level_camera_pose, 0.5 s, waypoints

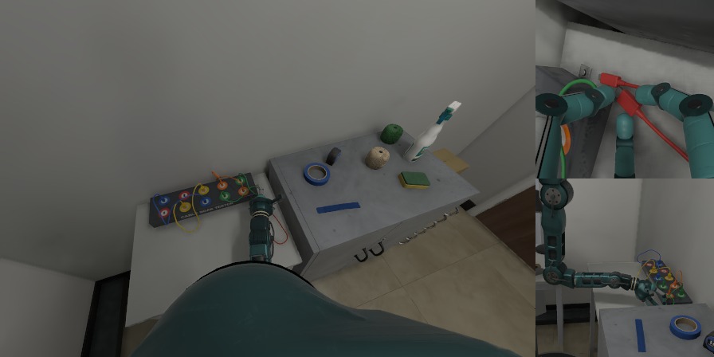R -26 719 429, 0 71 70, 1 70 -71, 25, tips 0 -20 152, 18 10 152, -18 11 153. Base. Camera 740, 0 79 61, 100 0 0
R493680357500571570501570429025t500500500i500500500m500500500 B500500500

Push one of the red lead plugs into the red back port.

R493680357499572570501570428015t500507500i499499500m503498499
